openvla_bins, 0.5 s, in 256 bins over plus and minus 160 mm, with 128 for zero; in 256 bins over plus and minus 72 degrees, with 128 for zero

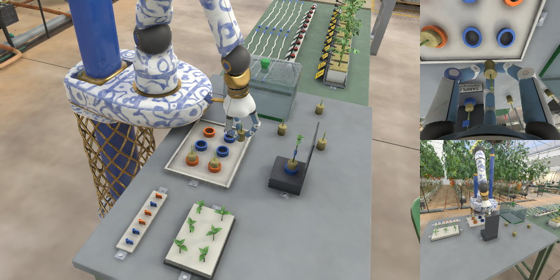R 94 -24 1015, 12 70 70, 74 -53 41, 22, tips 0 -19 147, 17 9 146, -17 10 146. Base. Camera 719, 3 -76 -65

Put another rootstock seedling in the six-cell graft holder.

89 145 129 128 125 126 14 128 128 127 128 129 128 128 128 128 128 128 128
